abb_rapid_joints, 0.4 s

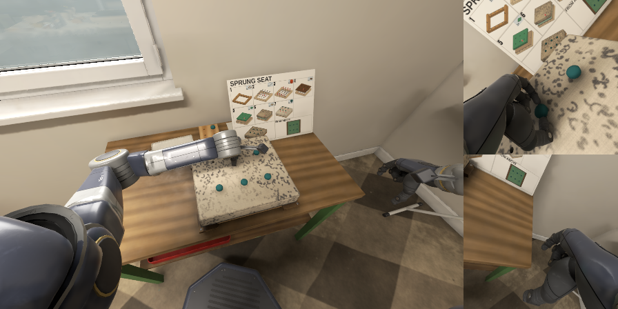R joints 90 73 -77 107 72 -70 9, 448 -392 165, 0 1 -100, 100 7 0, 54, tips 15 0 124, 15 94 125, 6 44 75, -10 41 66, -21 39 59. L joints 31 64 -87 99 27 -84 71, 532 86 82, 4 1 -100, -99 -10 -4, 15, tips 18 -26 107, 18 -67 108, 6 -45 63, -10 -43 56, -22 -42 51. Torso joints 513. Base. Head 11 50. Camera 109 14 610, 63 13 -77, 19 -98 0
T_ROB_R: MoveAbsJ [90.5,73.0,-77.0,106.8,71.6,-70.1,8.6], vmax, fine, tool0;
T_ROB_R: g_MoveTo 54.5;
T_ROB_R: Set_thumb [14.7,-0.5,124.2];
T_ROB_R: Set_index [14.9,94.4,125.1];
T_ROB_R: Set_middle [6.2,43.5,74.5];
T_ROB_R: Set_ring [-9.5,40.7,66.0];
T_ROB_R: Set_little [-21.3,39.4,59.4];
T_ROB_L: MoveAbsJ [31.0,63.9,-86.8,98.9,27.0,-83.9,71.3], vmax, fine, tool0;
T_ROB_L: g_MoveTo 15.3;
T_ROB_L: Set_thumb [17.6,-25.6,106.8];
T_ROB_L: Set_index [17.5,-66.5,108.5];
T_ROB_L: Set_middle [6.4,-45.3,62.8];
T_ROB_L: Set_ring [-9.9,-43.3,55.7];
T_ROB_L: Set_little [-22.0,-42.1,51.0];
Set_torso [513.3];
Set_base [0.0,0.0,0.0];
Set_head [11.2,49.8];

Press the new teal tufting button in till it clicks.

T_ROB_R: MoveAbsJ [90.5,72.9,-77.1,106.8,71.6,-70.1,8.6], vmax, fine, tool0;
T_ROB_R: g_MoveTo 54.4;
T_ROB_R: Set_index [14.9,94.6,125.1];
T_ROB_R: Set_middle [6.2,43.5,74.6];
T_ROB_R: Set_ring [-9.6,40.4,65.4];
T_ROB_R: Set_little [-20.9,39.4,58.6];
T_ROB_L: MoveAbsJ [31.1,65.7,-86.1,99.5,28.6,-83.9,71.1], vmax, fine, tool0;
T_ROB_L: g_MoveTo 19.2;
T_ROB_L: Set_thumb [16.6,-23.1,106.7];
T_ROB_L: Set_index [17.3,-70.4,107.6];
T_ROB_L: Set_middle [6.4,-44.3,71.9];
T_ROB_L: Set_ring [-9.8,-40.5,60.8];
T_ROB_L: Set_little [-20.9,-39.9,57.8];
Set_base [0.3,-0.1,0.0];
